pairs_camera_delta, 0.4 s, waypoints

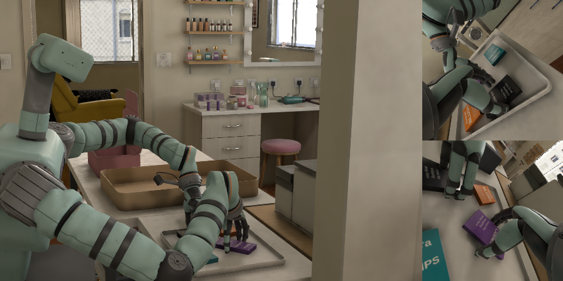R 59 264 1474, -1 98 20, 48 -18 86, 64, tips 13 1 105, 18 78 105, 4 78 105. L -45 241 1547, 0 98 19, -46 -17 87, 52, tips 13 -7 105, 18 -72 105, 4 -72 105. Base. Camera 567, 1 -98 -20

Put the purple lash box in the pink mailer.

R: position x=+0 y=+1 z=+0 rotation rx=+0.3 ry=+0.0 rz=+0.0 grip=-12 thumb thumb_x=+0 thumb_y=+5 thumb_z=+0 index index_x=+0 index_y=-8 index_z=+0 middle middle_x=+0 middle_y=-5 middle_z=+0 | L: position x=+1 y=+6 z=-1 rotation rx=+0.0 ry=-0.3 rz=+0.0 grip=+1 thumb thumb_x=+0 thumb_y=+1 thumb_z=-1 index index_x=+0 index_y=+0 index_z=+0 middle middle_x=+0 middle_y=+0 middle_z=+0 | base forward=+0 left=+0 turn_left=+0.0
